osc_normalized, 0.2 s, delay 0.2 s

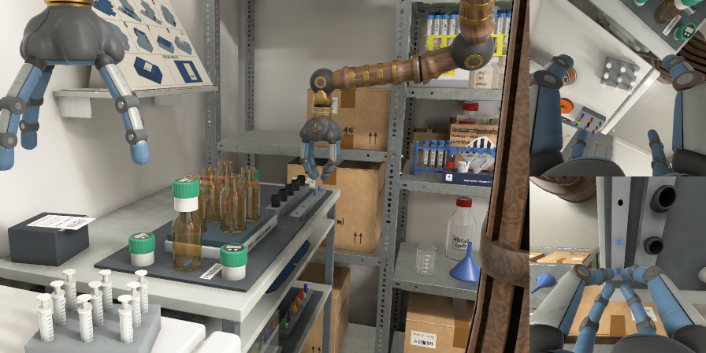R 510 -488 74, 0 0 -100, 84 -54 1, 23, tips 0 -22 179, 21 0 179, 0 21 179, -21 0 179. L 476 451 291, 0 0 -100, -1 -100 0, 195, tips 0 110 179, 110 0 179, 0 -110 179, -110 0 179. Base. Camera -71 910 398, 48 -85 -22, -87 -49 1

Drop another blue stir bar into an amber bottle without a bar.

[-0.003, 0.001, -0.066, 0.000, 0.006, -0.001, 0.90, 0.000, 0.013, 0.001, -0.019, 0.000, 0.001, 0.000, -0.016, 0.001, 0.010, 0.000, 0.001, 0.000, 0.000, 0.000, 0.000, 0.000, 0.000, -1.00, 0.000, 0.000, 0.000, 0.000, 0.000, 0.000, 0.000, 0.000, 0.000, 0.000, 0.000, 0.000, 0.000, 0.000, 0.000]
